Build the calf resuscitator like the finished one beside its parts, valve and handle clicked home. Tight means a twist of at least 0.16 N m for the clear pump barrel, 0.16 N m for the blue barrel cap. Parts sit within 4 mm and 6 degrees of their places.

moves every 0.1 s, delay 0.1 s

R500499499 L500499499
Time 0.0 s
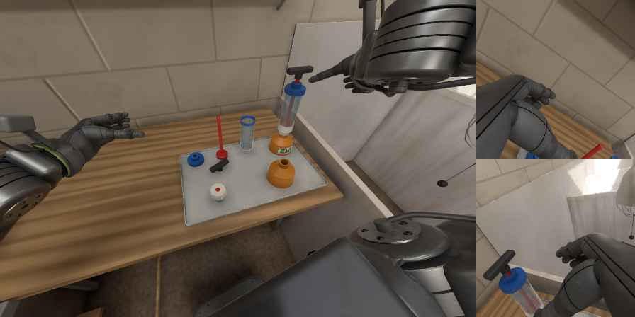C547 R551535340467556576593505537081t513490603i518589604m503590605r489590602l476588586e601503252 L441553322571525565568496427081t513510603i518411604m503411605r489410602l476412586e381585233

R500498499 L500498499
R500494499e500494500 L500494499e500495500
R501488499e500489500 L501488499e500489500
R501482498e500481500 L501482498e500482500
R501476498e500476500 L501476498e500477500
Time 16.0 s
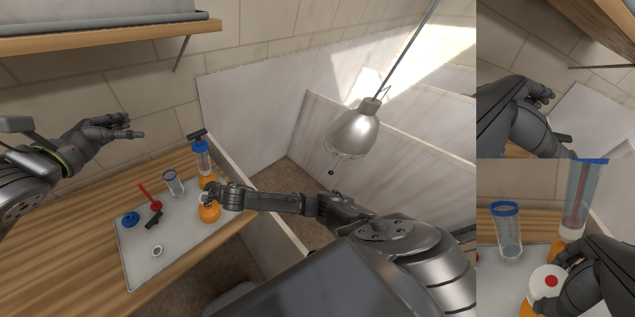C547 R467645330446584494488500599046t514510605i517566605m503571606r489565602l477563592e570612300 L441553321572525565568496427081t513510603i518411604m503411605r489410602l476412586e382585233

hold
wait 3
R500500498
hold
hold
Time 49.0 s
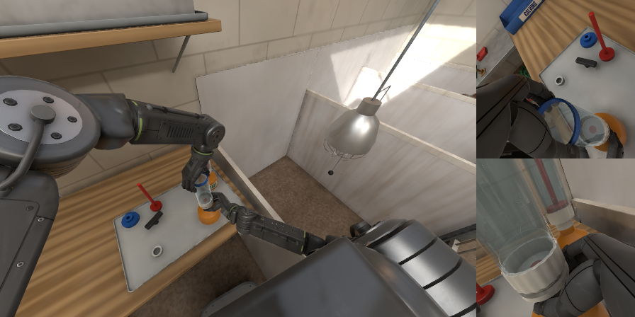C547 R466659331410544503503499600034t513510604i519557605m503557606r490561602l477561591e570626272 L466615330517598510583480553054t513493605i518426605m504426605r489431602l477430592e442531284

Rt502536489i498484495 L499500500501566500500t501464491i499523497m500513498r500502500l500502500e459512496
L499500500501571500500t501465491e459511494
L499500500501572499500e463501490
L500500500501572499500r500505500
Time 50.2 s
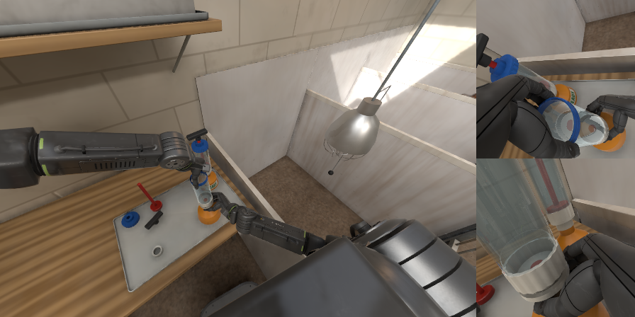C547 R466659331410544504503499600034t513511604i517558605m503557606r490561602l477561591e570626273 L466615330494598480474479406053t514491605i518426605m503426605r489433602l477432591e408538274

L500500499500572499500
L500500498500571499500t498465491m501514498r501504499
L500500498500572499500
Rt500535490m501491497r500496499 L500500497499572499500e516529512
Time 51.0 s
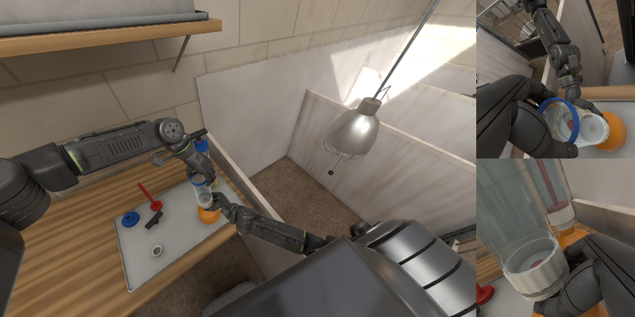C547 R466659331410544504504499600034t513511604i517558605m504557606r490561602l477560591e570626273 L466616330482598510412480542053t512491605i518426605m503426605r489433602l477432591e413554279

L500501498500572501500e558461521
L500500498500571501500e567451516
L499500500500561501500e568453510
L498499501500549501500e557466505
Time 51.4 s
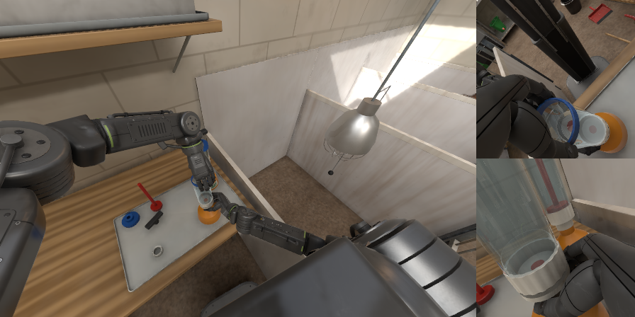C547 R467659331410544504504499600034t513511604i517558605m504557606r490561602l477561591e570626273 L466616330493598519461480590053t512492605i518427605m503427605r489433602l477432591e426544284

L498499501501531501500
hold
hold
hold
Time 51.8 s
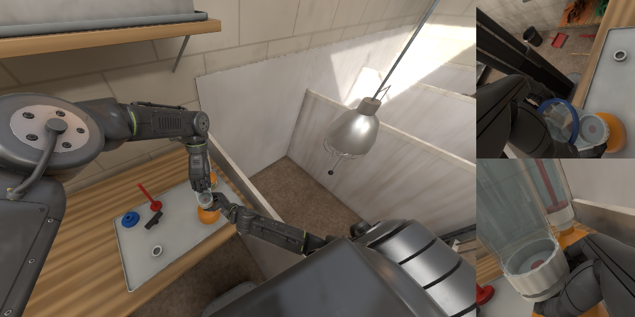C547 R466659331410544504504499600034t513511604i517558605m504557606r490561602l477561591e570626273 L466616330499598520495480598053t512492605i518427605m503426605r489433602l477432591e440535285

hold
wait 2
L500500499501499500500t501472495i499517499m501510499r500503500
L500500499501498500500t500490500i500506500m500503500r500501500
L500500499501497500500t500501500i500499500m500499500r500499500l500499500
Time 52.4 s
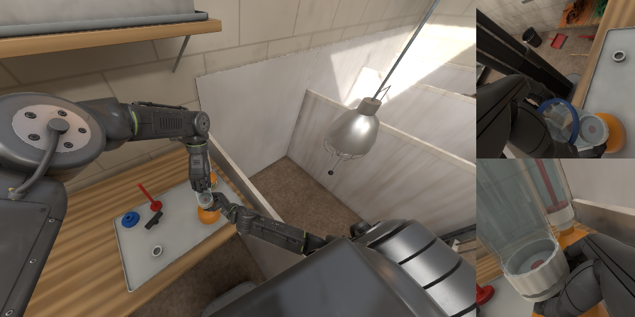C547 R466659331410544504504499600034t513511604i517558605m504557606r490561602l477561591e570626273 L466616330499598520495480598053t512492605i518427605m504426605r489433602l477432591e440535285

L500500499501494500500t500501500i500499500r500499500l500498500
L500500499501485500500t500501500i500498500m500498500r500498500l500497500e489505500
L500500499501473500500t500501500i500498500m500498500r500497500l500497500e478509499
L500500499500456500500t501506499i500495500m500495500r500493500l500494500e466514497
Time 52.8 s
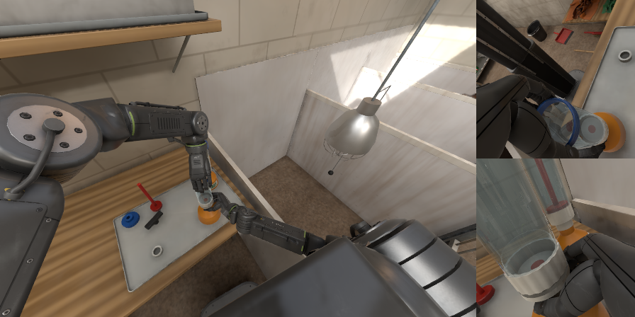C547 R466659331410544503503499600034t513511604i517558605m504557606r490561602l477561591e570626273 L466616330497598520484479597059t511495605i518424605m504424605r489431602l476429591e439535285

L500499499500442500500t501511500i499490500m500490500r500487500l501491498e455518494
L500499499500433500500m500492500r500488500l501492497e448519489
L500499499500429500500t501504500i500498500m500497500l500493497e447518485
L500499500500428499500i500502500m500501500e449516481
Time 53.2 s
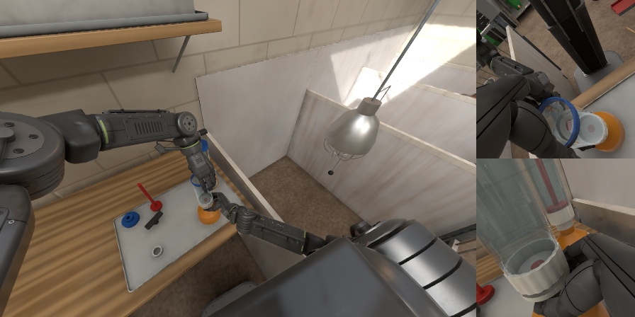C547 R466659331410544503503499600034t513511604i517558605m504557606r490561602l477561591e570626272 L466616330482598513423478560079t512506605i518415605m504415605r489417602l477420590e422542282

L500499500501428499500e457508481
L501498501501428499500
L501498501501428499500e480480484
L501498501501428499500e491471487
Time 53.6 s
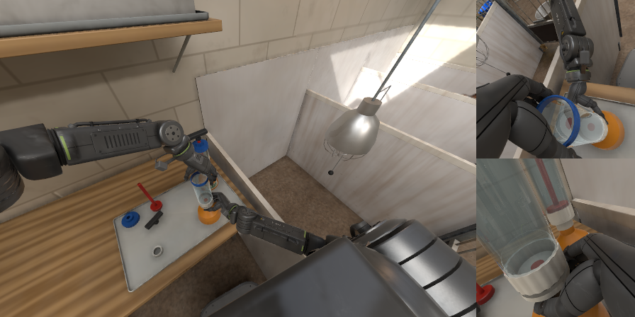C547 R467659331410544504503499600034t513511604i517558605m504557606r490561602l477561591e570626273 L466616330478597496404478483076t513505605i518416605m504416605r489416602l476416588e410540276

L500499500500428499500e499472491
L500499499500428499500e503478495
L500499499500428499500e501492498
L500499500501428499500e497511502
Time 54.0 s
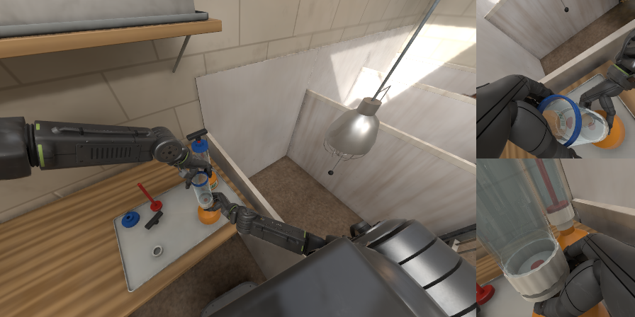C547 R466659331410544504503499600034t513511604i517558605m504557606r490561602l477561591e570626273 L466616330486597482440477424076t513505605i518416605m504416605r489416602l476416588e410533274

L499499501502427499500e501517506
L498499502502427500500
L498499501502427501500
L498499500501427501500e532496516
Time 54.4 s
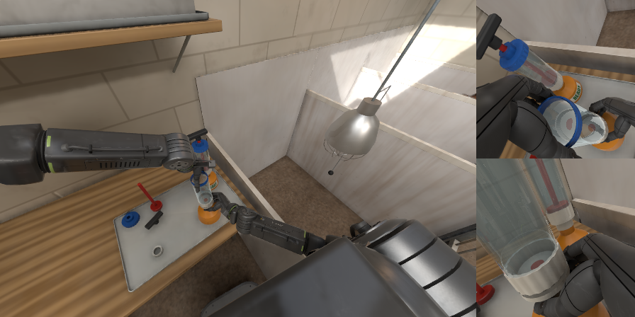C547 R467659331410544504503499600034t513511604i517558605m504557606r490561602l477561591e570626273 L466616330506598479525478406076t513505605i518416605m504416605r489416602l476416588e413537276

L499500498501427501500e540490516
L499500497500427501500e544488515
L499499497500427501500
Ri501483494r499497500 L499499497499427501500e537500512
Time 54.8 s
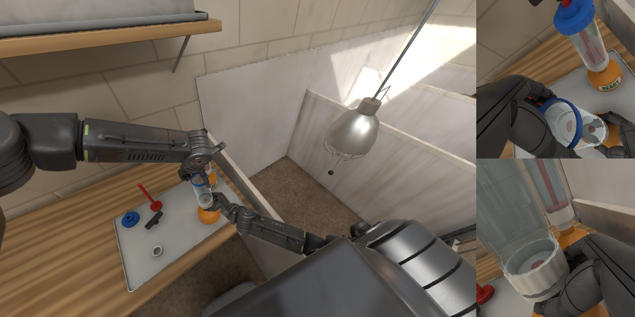C547 R466659331410544504503499600034t513511604i517558605m504557606r490561602l477561591e570626273 L466616330519598491587479455076t513505605i518416605m504416605r489416602l476416588e425534281

L499499496499427501500e540496510
L500499496499427501500e543491507
Ri500484495 L501499497500429501500e542491505
L501499497500438501500e534495503
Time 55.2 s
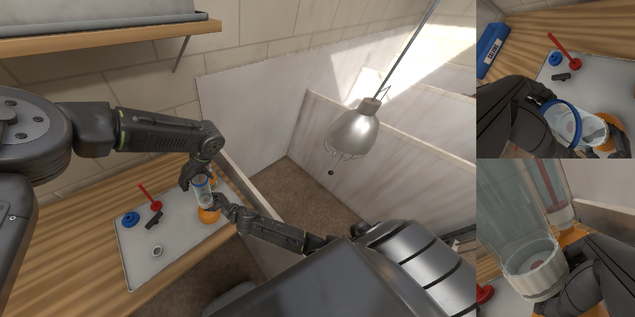C547 R466659331410544504503499600034t513510604i518557605m504557606r490561602l477561591e570626273 L466616330520598505594479525076t513505605i518416605m504416605r489416602l476416588e434533283

L501499498500451500500e531494501
L500498498500469500500
hold
hold
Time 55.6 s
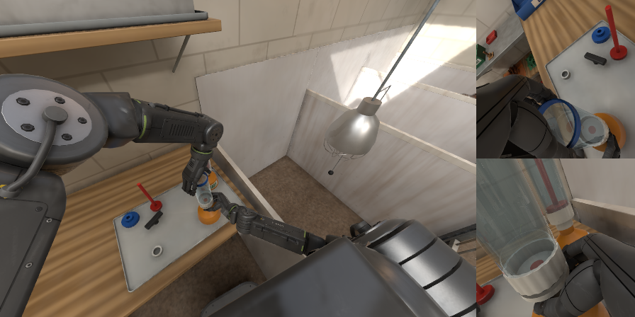C547 R466659331410544503503499600034t513510604i519557605m504557606r490561602l478561591e570626273 L466616330514598515568479571076t513505605i518416605m504416605r489416602l476416588e445530284

hold
L500500499
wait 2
L499500499500501500500t500495500i500505500m500504500r500505500l500504502
L499500499500502500500
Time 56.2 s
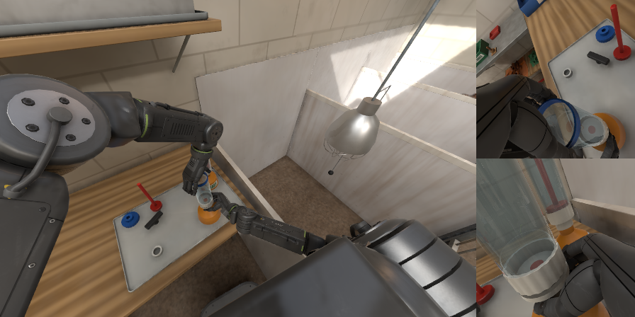C547 R466659331410544503503499600034t513510604i519557605m504557606r490561602l478561591e570626273 L466616330514598515567479571074t513504605i518418605m504417605r489418602l476417588e446530284

L499499499500503500500t500496500i500505500m500505500r500505500l500504502
L500499498500503500500t500496500i500504500m500505500r500505500l500504502
L500499498500503500500t500496500i500505500m500505500r500505500l500504502e495503501
L499500499500503500500t500496500i500505500m500505500r500505500l501504502e493504501
